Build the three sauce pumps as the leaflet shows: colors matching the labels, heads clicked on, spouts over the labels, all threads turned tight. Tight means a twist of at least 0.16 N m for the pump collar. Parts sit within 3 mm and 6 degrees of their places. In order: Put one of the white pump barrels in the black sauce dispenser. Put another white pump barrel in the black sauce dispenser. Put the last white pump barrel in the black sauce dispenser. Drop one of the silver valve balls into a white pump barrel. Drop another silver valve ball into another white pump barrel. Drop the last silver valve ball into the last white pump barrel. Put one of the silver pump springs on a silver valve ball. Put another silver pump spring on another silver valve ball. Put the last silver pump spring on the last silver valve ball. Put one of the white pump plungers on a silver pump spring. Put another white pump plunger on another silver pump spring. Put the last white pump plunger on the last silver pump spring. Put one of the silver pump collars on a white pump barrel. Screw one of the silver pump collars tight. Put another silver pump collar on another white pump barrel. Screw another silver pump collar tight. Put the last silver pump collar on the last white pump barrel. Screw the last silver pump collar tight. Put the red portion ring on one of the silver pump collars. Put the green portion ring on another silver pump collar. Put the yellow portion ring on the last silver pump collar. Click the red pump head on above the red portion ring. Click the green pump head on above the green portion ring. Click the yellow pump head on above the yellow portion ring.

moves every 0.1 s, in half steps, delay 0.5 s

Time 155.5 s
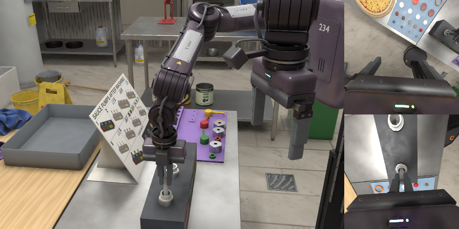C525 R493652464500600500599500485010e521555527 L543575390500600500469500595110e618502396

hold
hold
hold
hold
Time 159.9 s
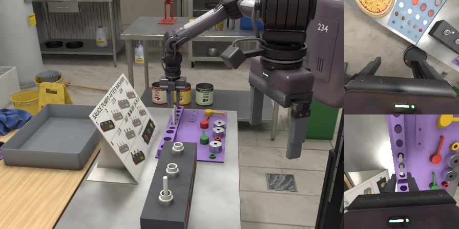C525 R496668628500600500599500485028e560558623 L542575390500600500469500595110e618502396

R503498495
R503496495
hold
hold
hold
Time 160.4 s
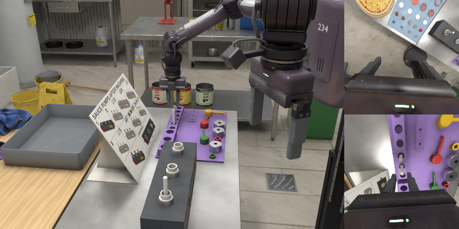C525 R496668627500600500599500485028e560558623 L542575390500600500469500595110e618502396

R503508499
R503520499
R503530499
R502536497
R503532499
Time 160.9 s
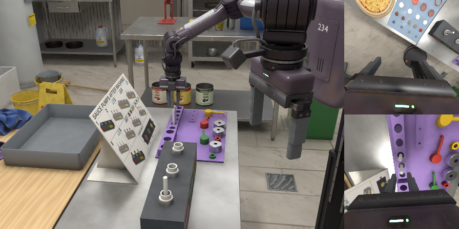C525 R496668627500600500599500485028e560558623 L542575390500600500469500595110e618502396

R503522499
R504512498
hold
hold
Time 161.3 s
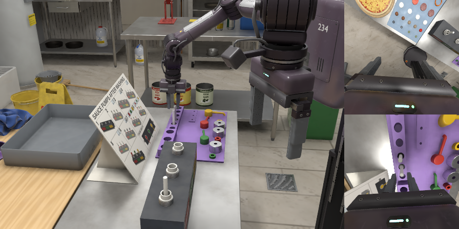C525 R496673627500600500599500485028e556559621 L542575390500600500469500595110e618502396

R503496499500500500472
hold
hold
hold
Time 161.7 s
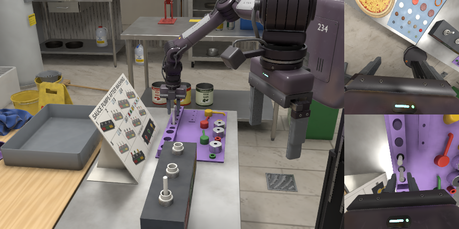C525 R496678627500600500599500485028e555560620 L542575390500600500469500595110e618502396

hold
hold
hold
hold
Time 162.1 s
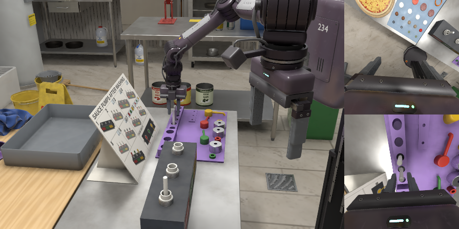C525 R496678627500600500599500485018e555560620 L542575390500600500469500595110e618502396

R503480499
R503456499
R502426497
R504406490
R504400472
R504408448
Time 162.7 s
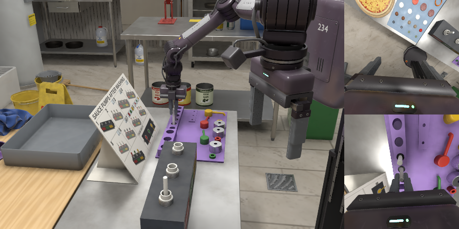C525 R496676627500600500599500485010e555560621 L542575390500600500469500595110e618502396

R501424426
R500442408
R502456398
R503468393
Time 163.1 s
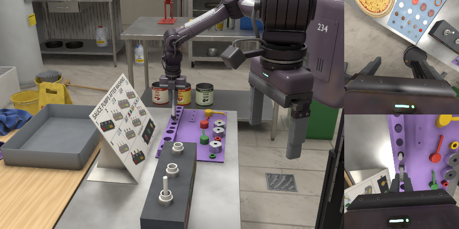C525 R496661626499600500599501485010e565558625 L542575390500600500469500595110e618502396

R504478392
R504484392
R504488392
R502492391
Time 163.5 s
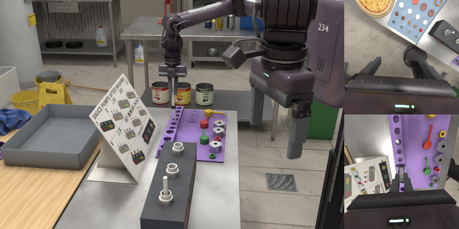C525 R496645606500600500599500485010e565557625 L542575390500600500469500595110e618502396

R502496391
R502498391e436488455
R504498392e433486449
R502496391e430478438
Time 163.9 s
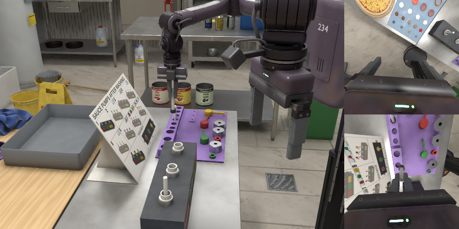C525 R496641585500600500599500485010e556556621 L542575390500600500469500595110e618502396

R505498390e432468432
R504498392e436468425
R503498393e440470415
R503498393e445476410
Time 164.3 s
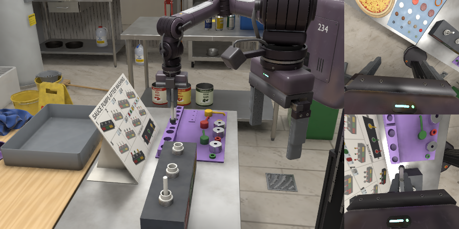C525 R496641558500600500599500485010e543554612 L542575390500600500469500595110e618502396

R501496392
R503498393
R503498393
R503498401e474492406
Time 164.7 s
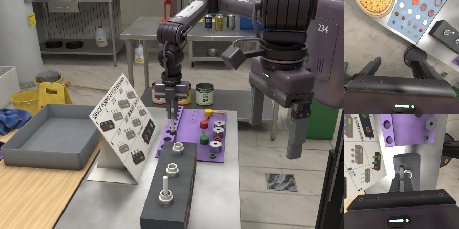C525 R497641534500600500599500485010e529547596 L542575390500600500469500595110e618502396

R503498424e485478418
R503498450
R502498478
hold
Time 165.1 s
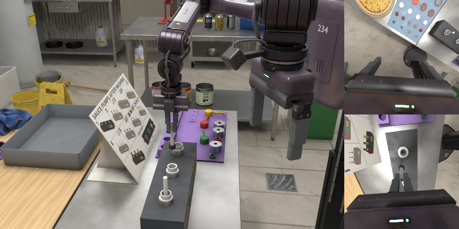C525 R497640513500600500599500485010e519546575 L542575390500600500469500595110e618502396

hold
hold
hold
hold
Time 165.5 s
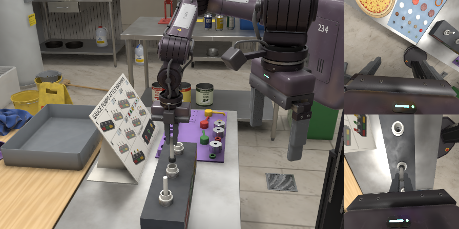C525 R497640497500600500599500485010e517543563 L542575389500600500469500595110e618502396

R501498503
R500498504
hold
R501500506
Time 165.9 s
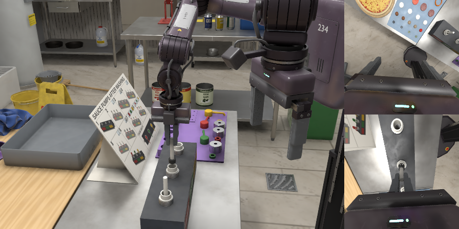C525 R497640498500600500599500485010e517543563 L542575390500600500469500595110e618502396

hold
hold
R503506502
R503512502
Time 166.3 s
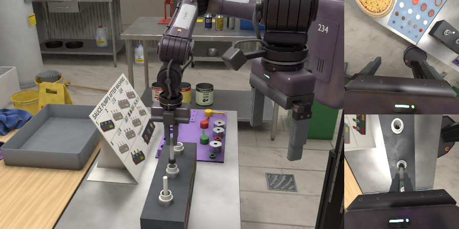C525 R497640498500600500599500485010e517543564 L542575389500600500469500595110e618502396

R503516502
R501520503
R501528503
R503536502
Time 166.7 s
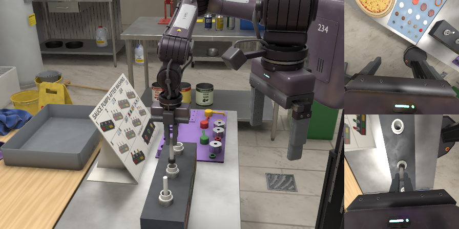C525 R497641498500600500599500485010e517543564 L542575389500600500469500595110e618502396

R503538502
R502538504
R502534504
R502528504
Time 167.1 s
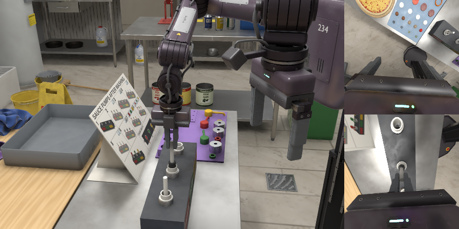C525 R497645498500600500599500485010e517546563 L542575389500600500469500595110e618502396

R502518504
hold
hold
hold
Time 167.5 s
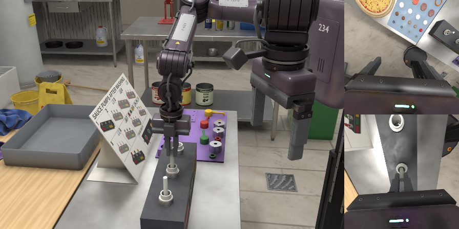C525 R497652498500600500599500485010e516550562 L543575389500600500469500595110e618502396

R502508504
R502502504500500500518
R502500504
hold
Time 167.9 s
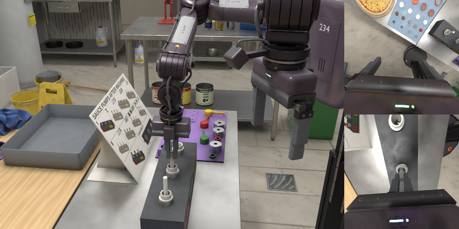C525 R497652498500600500599500485010e516550561 L543575390500600500469500595110e618502396

hold
R503498502
hold
R502494501
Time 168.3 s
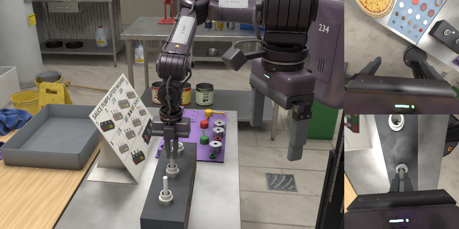C525 R497652498500600500599500485010e516550562 L542575389500600500469500595110e618502396

R502480501
R502462508e503478507
R503442530e508464529
R502432558e515462556
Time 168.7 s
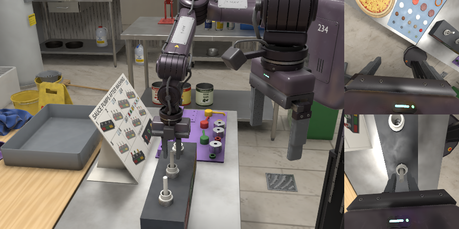C525 R497653498500600500599500485028e516550562 L542575389500600500469500595110e618502396

R504450585e521476576
R504480604e527488585
R502502610
R501512609
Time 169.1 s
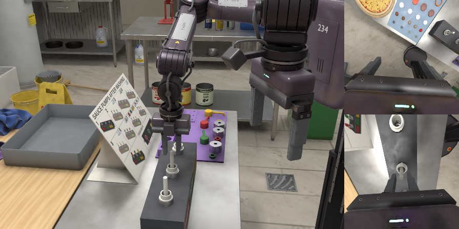C525 R497647499500600500599500485028e517545565 L542575389500600500469500595110e618502396

R502520607
R502524607
R505524606
R505524606e549514561
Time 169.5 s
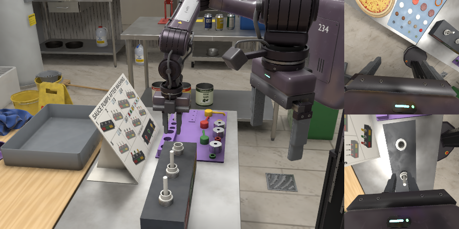C525 R497639521500600500599500485028e523542585 L543575390500600500469500595110e618502396

R503526605
R501526604
R503526605
R503526605
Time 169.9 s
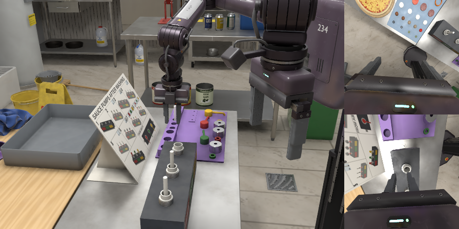C525 R497644544500600500599500485028e534546603 L542575390500600500469500595110e618502396

R503526605e551530536
R503526605
R504524604
R504524604
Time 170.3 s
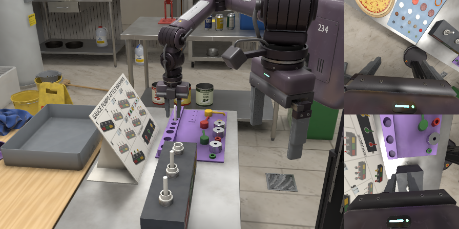C525 R497650568500600500599500485028e546551615 L542575390500600500469500595110e618502396

R504524604
R502524603
R502524603
R502524603
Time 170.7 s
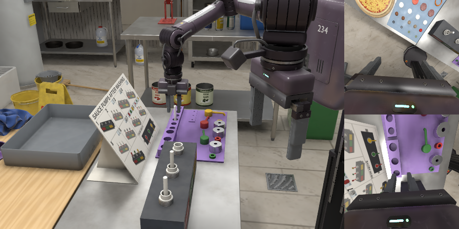C525 R497655588500600500599500485028e558557622 L542575390500600500469500595110e618503396

R502524603
R504522596
R504516573
R503510549
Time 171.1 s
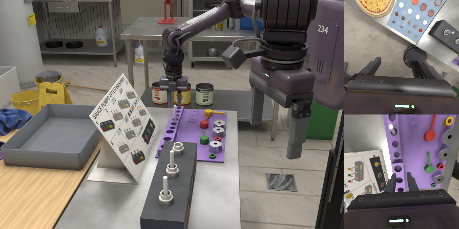C525 R498661611500600500599500485028e563559624 L542575390500600500469500595110e618502396

R501502522
hold
hold
R503498499
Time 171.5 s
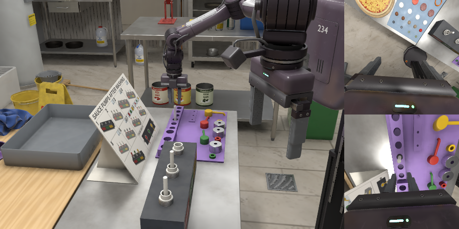C525 R498666634500600500599500485028e561559624 L542575390500600500469500595110e618503396

hold
hold
hold
hold
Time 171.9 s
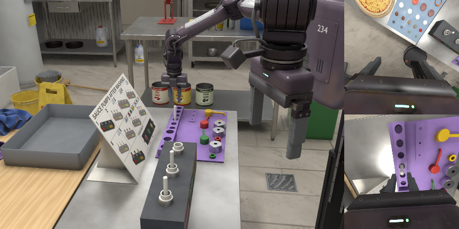C525 R498667638500600500599500485028e561559623 L542575390500600500469500595110e618503396

hold
R505506496
R504518493
R503530495
R504536498
R504532498
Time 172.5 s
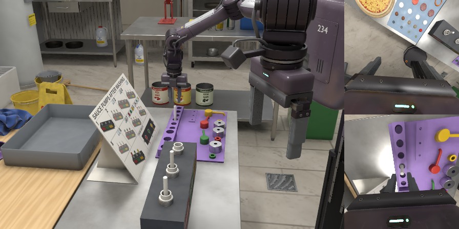C525 R498668638500600500599500485028e560559623 L542575390500600500469500595110e618503396

R501522498e485514491
R503510499
R506502499
hold
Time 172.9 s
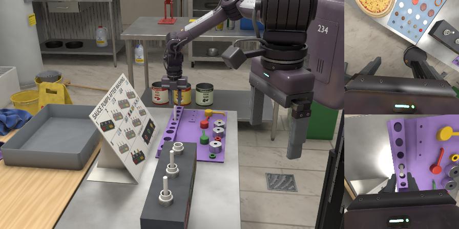C525 R498673637500600500599500485028e557560622 L542575390500600500469500595110e618503396

R503498499500500500472
hold
hold
hold
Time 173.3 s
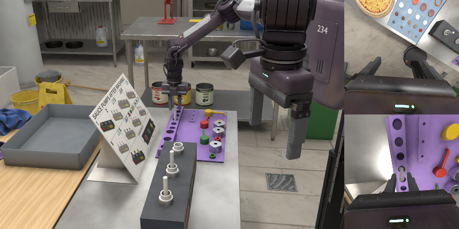C525 R498678637500600500599500485028e556561621 L542575390500600500469500595110e618503396

hold
hold
hold
hold
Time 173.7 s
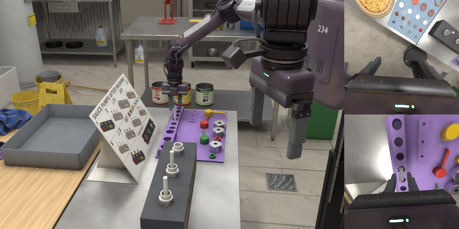C525 R498678637500600500599500485028e556562621 L542575390500600500469500595110e618503396

hold
hold
hold
R502496497
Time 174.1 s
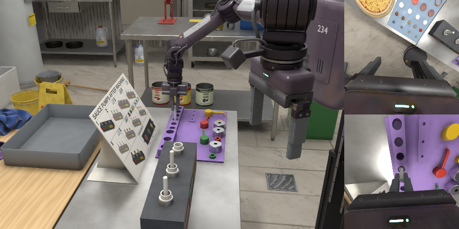C525 R498678637500600500599500485010e556562621 L542575390500600500469500595110e618503396

hold
R504496498
R504496498
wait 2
R502480497
R502458497
R503428495
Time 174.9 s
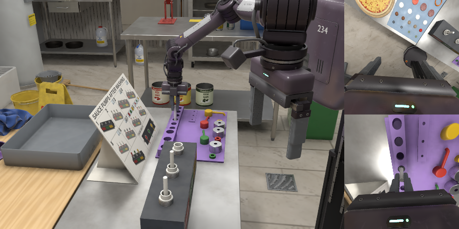C525 R498677637500600500599500485010e556561621 L542575390500600500469500595110e618503396

R504406490
R506404468
R507416439
R505434416
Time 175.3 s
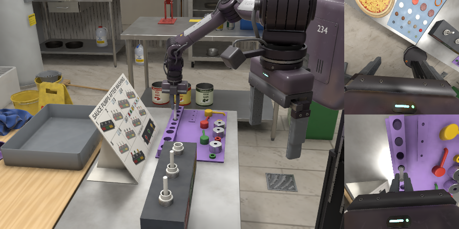C525 R498673637500600500599500485010e558560622 L542575390500600500469500595110e618503396

R505452402
R506468395
R505476393
R505482393
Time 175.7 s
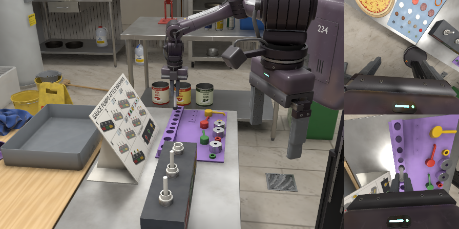C525 R499654630499600500599501485010e568559626 L542575390500600500469500595110e618503396

R508488392
R508490392
R506490391
R505490390e443490474
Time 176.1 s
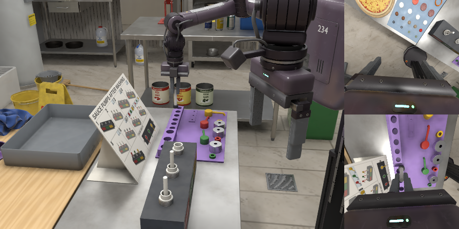C525 R499646608500600500599500485010e568558626 L542575390500600500469500595110e618503396

R505490393e438486466 Le494498499
R505490393e436486463
R505490393e433488456
R506490391e429486447
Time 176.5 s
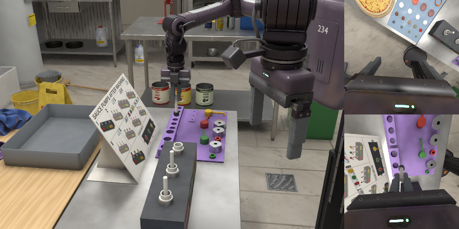C525 R500644581500600500599500485010e560558623 L542575390500600500469500595110e618503396

R506490391e429474437
R507490394e430464426
R506490400e439468427
R505492423e454474434
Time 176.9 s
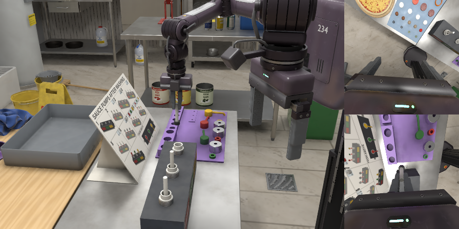C525 R501642560500600500599500485010e546555615 L542575390500600500469500595110e618503396

R503494450e472476454
R504498479
hold
R502498504
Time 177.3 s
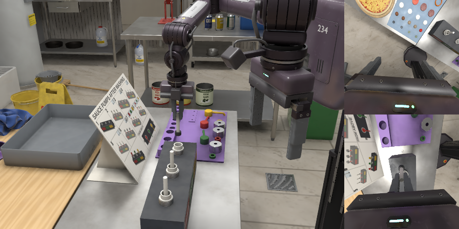C525 R502640537500600500599500485010e531548600 L542575390500600500469500595110e618503396

R501498503
hold
hold
R502500501
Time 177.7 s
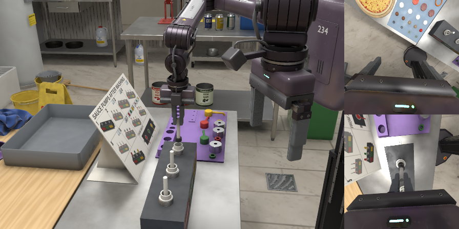C525 R502640530500600500599500485010e528545594 L542575389500600500469500595110e618503396

hold
hold
hold
R502500501
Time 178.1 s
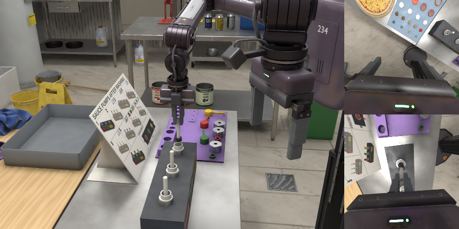C525 R502640530500600500599500485010e528545594 L542575390500600500469500595110e618503396

R502500501
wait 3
R502506504
R501512506
R501516506
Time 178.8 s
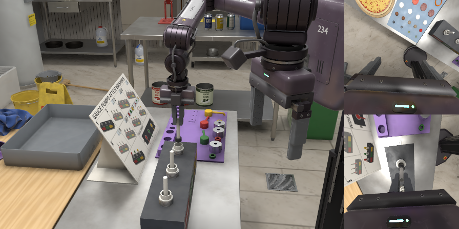C525 R502640530500600500599500485010e528546594 L542575390500600500469500595110e618503396

R501520503
R500528500
R502534501
R502534501
R502532501
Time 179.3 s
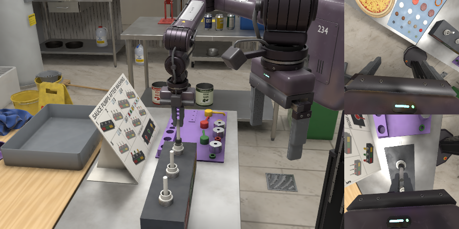C525 R502643531500600500599500485010e528547594 L542575390500600500469500595110e618503396

R502526501
R504520500
hold
R502514501
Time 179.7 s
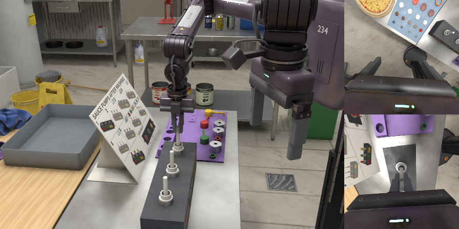C525 R501650531500600500599500485010e527550593 L542575390500600500469500595110e618503396

hold
hold
R503506502
R503500502500500500518e500494500
